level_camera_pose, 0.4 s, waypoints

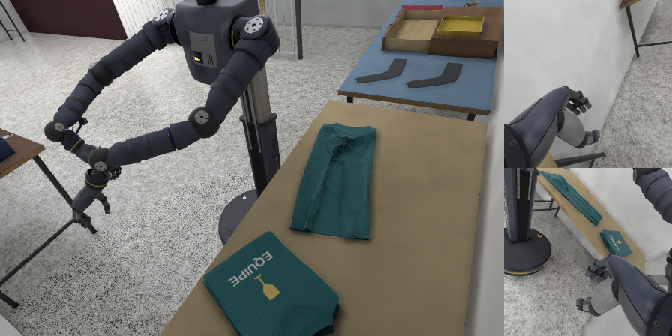R -642 714 875, 0 100 0, 97 0 -23, 46, tips 15 16 125, 21 77 125, 4 77 125, -13 78 121, -28 80 109. L -614 715 666, 0 100 0, 91 0 41, 46, tips 15 -16 124, 21 -77 125, 4 -77 125, -12 -77 122, -28 -79 109. Base. Camera 942, -10 66 75, 99 15 0
R340678469500600500597500477046t500500500i500500500m500500500r500500500l500500500 L346679417500600500591500541046t500500500i500500500m500500500r500500500l500500500 B500500500

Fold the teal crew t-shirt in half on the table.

R339679468500600500597500477046 L346679416500600500591500541046 B421500500
